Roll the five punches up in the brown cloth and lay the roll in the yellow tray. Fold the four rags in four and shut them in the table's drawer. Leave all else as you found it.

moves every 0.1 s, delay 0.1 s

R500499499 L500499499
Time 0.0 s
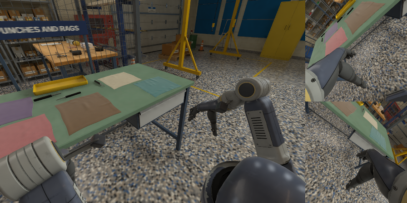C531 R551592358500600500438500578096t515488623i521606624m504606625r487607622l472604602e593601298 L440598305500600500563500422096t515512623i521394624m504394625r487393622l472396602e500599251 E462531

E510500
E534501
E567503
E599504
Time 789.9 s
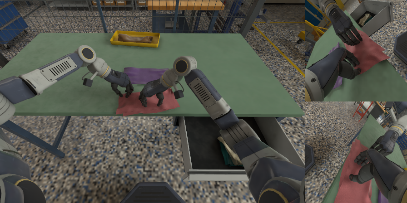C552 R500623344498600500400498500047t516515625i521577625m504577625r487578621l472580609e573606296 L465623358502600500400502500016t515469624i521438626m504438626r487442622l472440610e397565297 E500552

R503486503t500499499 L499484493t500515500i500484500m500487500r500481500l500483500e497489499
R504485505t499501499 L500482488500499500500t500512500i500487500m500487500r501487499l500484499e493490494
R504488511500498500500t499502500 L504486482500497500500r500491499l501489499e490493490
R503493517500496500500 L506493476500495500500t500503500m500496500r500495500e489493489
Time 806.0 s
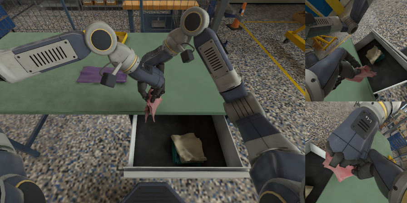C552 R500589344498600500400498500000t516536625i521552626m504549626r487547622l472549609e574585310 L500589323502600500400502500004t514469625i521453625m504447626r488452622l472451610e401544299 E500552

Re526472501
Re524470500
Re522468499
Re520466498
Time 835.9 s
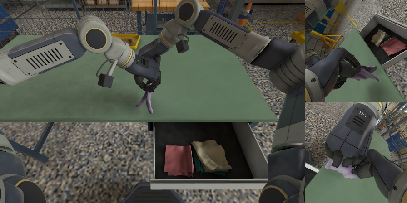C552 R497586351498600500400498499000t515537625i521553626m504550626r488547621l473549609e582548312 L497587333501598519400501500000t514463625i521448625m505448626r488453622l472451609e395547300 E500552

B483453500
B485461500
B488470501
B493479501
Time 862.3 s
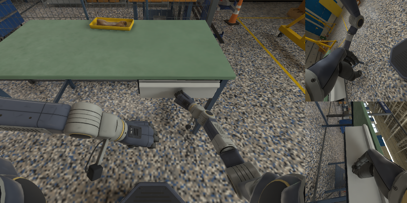C552 R542665390500553585413458526000t514540624i521549625m504550625r488546619l473553609e576624269 L492615293502598517400502500027t515474624i521432625m504432625r487432622l472429609e390547289 E500552

hold
hold
Rt501503498
R500499502
R500499505i501501500
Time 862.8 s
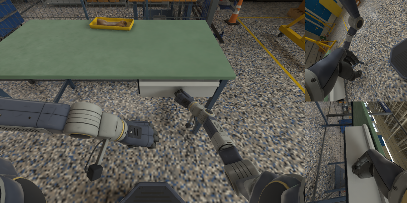C552 R542665391500553585413458526000t514539624i521548625m504549625r488546619l473553609e575624270 L492615293502598518400502500027t515474624i521432625m504432625r487432622l472429609e390546289 E500552

R501499507
R501499508e494497510
R500499509i500502500
R500499508
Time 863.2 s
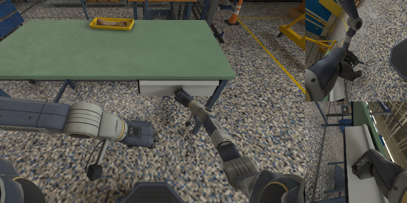C552 R542665394500553585413458526000t514539623i522548625m504549625r488546619l473553609e573623273 L492615293502598517400502500027t515474624i521432625m504432625r487432622l472429609e390547289 E500552

R501500507
R501500506
R501500504
hold
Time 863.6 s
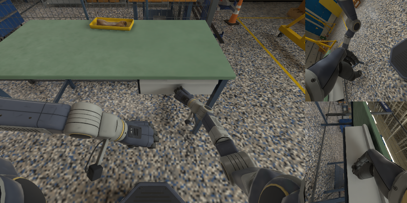C552 R542665397500553585413458527000t514539623i521548625m504549625r488547620l473553609e572622276 L492615293502598517400502500027t515474624i521432625m504432625r487432622l472429609e390547289 E500552

hold
R499499498
Rt500503499
hold
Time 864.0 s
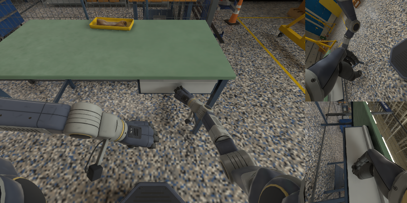C552 R542665397500553585413458526000t514539623i521548625m504549625r487550622l473553609e572622276 L492615293502598517400502500027t515474624i521432625m504432625r487432622l472429609e390547289 E500552

hold
R500500500
R500500501
R500499502
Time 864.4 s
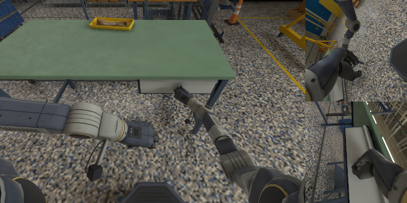C552 R542665398500553585413458526000t514539623i521548625m504549625r487550622l473553609e572621277 L492615293502598517400502500027t515474624i521432625m504432625r487432622l472429609e390547289 E500552

R501498502
hold
hold
R500499500
R500500501
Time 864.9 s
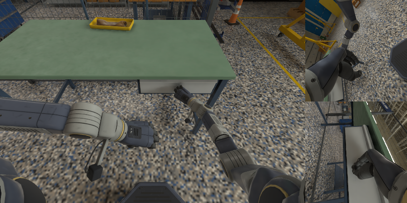C552 R542665399500553585413458526000t514539623i521548625m504549625r488550621l473553609e572621278 L492615293502598517400502500027t515474624i521432625m504432625r487432622l472429609e390547289 E500552

R500500502
R500499502
hold
R501499501
hold
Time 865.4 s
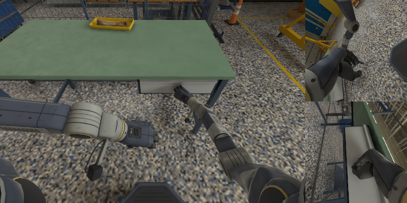C552 R542665399500553585413458526000t514539623i521548625m504549625r488548620l473553609e571621279 L492615293502598517400502500027t515474624i521432625m504432625r487432622l472429609e390547289 E500552

hold
R501499502
R501499503
R502499503
R502500504e496498505
Re496499505
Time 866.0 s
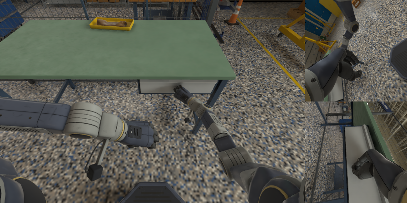C552 R541665400500552585413458526000t514539623i521548625m504549625r488546619l473552609e571621280 L493615293502598517400502500027t515474624i521432625m504432625r487432622l472429609e390547290 E500552

hold
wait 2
R503500504
R503500505
R503499506
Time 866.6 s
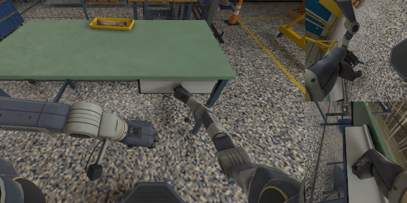C552 R541665400500552585413458526000t514539623i521548625m504549625r488545619l473552609e570621280 L493615293502598518400502500027t515474624i521432625m504432625r487432622l472429609e390546290 E500552

hold
R503500506
hold
hold
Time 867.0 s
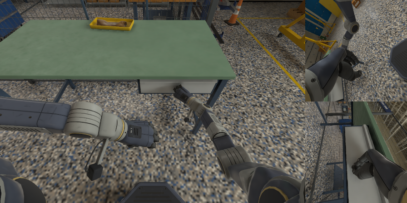C552 R541665401500552586413457526000t514539623i521548625m505549625r489544618l474551608e570621281 L493615293502598518400502500027t515474624i521432625m504432625r487432622l472429609e390546290 E500552

R504500499
R504500492
R503499485
R502499479
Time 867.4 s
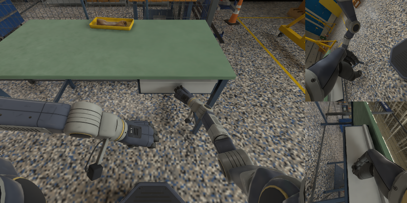C552 R542665395500553585413458526000t514539623i521548625m504549625r487550622l473553609e571623275 L492615293502598517400502500027t515474624i521432625m504432625r487432622l472429609e390546289 E500552

R502499476
R501499477
R501499481
R501499484
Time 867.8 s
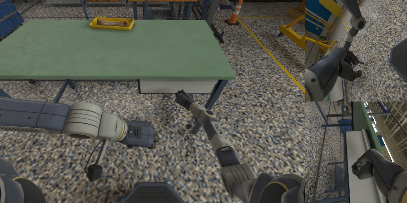C552 R543665388500553585413458526000t514539623i521548625m504549625r487550622l473553609e571627265 L492615293502598518400502500027t515474624i521432625m504432625r487432622l472429609e390546289 E500552

R500499491
Rt501504499
R500499499
hold
R501499498t501503499i500504501m500501500r500501500 Lt500504500i500496500m500496500r500496500l500496500
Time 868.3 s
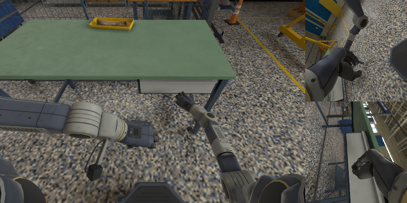C552 R543665385500553585413458526000t514539623i521548625m504549625r487550622l473553609e571627262 L492615293502598517400502500027t515474624i521432625m504432625r487432622l472429609e390546289 E500552

R504496493499500500500t500490503i502515504m499513504r499512503l497511503 Lt500512500i500488500m500488500r500489500l501490500
R507493487498500500500t500469504i502535504m499533505r499536504l496529502e506501488 Lt500520500i500480500m500482500r501485500l500481499
R510490481497499499500t500451500i501551500m500550501r500549500l499545495 Lt500525500i500476500m500478500r500480500l500477497
R513488477496499499500t501458496i499540497m500538498r501538498l502537491 Lt500523500i500474499m500474500r500477500l500478493
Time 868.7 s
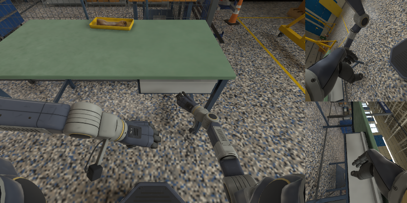C552 R546663380500555583413459527054t514511628i523579629m504581630r486583626l469581611e572628257 L492615293502598517400502500065t515493625i521412626m504414626r488416622l472410608e390547289 E500552

R514486475496499499500 Lt500516499i500482498m500480499r500478500l500486494
R514486474496499499500i499512496m500510497r501510497l501509495 Lt500511498m500488499
R515486474495499499500
R515486474495499499500t501500500r500504499
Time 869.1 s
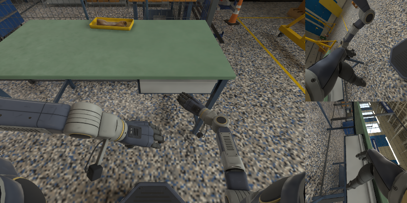C552 R552657369500560580412462528096t515487623i521602625m504605626r488606622l472604602e569630247 L492615293502598517400502500096t515511623i521398625m504394625r488394622l472396602e390547289 E500552

R515486474495499498500 Ll500499500
R514486474495498498500t500501501i500504499m500501500
R514486473496498499500
R515487473496499499500
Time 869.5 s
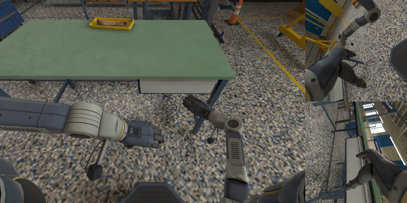C552 R560650356500566575410467529096t515488623i521605624m504606625r487607622l471604602e561631242 L492615293502598517400502500096t515512623i521399626m504394625r488394622l472397603e390547289 E500552

R515487475495499499500
R513487476495499499500
R511489479496499499500
R509492484
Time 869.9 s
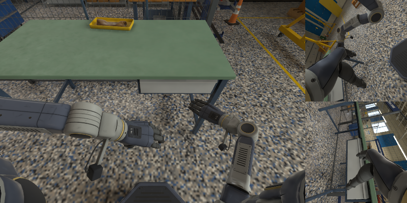C552 R565646347500570571410470530096t515488623i521606624m504606625r487607622l471604602e555632240 L492615293502598517400502500096t515512623i521399626m504394625r488394622l472397603e390547289 E500552

R505495491499499500500
hold
hold
hold
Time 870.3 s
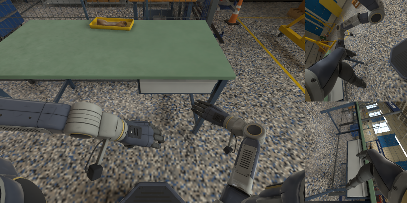C552 R566645345500571571409470530096t515488623i521606624m504606625r487607622l471604602e555632240 L492615293502598517400502500096t515512623i521399626m504394625r488394622l472397603e390547289 E500552

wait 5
L501500499
hold
hold
hold
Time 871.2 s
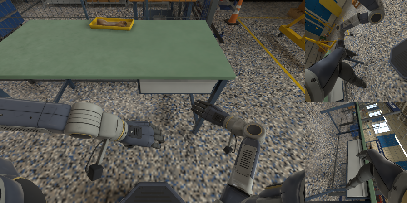C552 R566645345500571571409470530096t515488623i521606624m504606625r487607622l471604602e555632240 L493615293502598517400502500096t515512623i521399626m504394625r488394622l472397603e390547290 E500552

hold
hold
hold
hold
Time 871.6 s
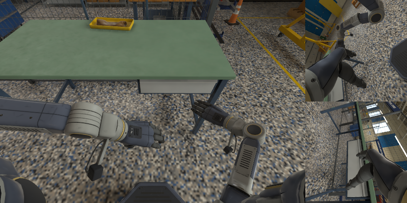C552 R566645345500571571409470530096t515488623i521606624m504606625r487607622l471604602e555632240 L493615293502598517400502500096t515512623i521399626m504394625r488394622l472397603e390547290 E500552

hold
hold
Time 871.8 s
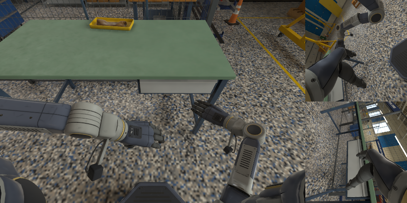C552 R566645345500571571409470530096t515488623i521606624m504606625r487607622l471604602e555632240 L493615293502598517400502500096t515512623i521399626m504394625r488394622l472397603e390547290 E500552

hold
hold
hold
hold
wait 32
done
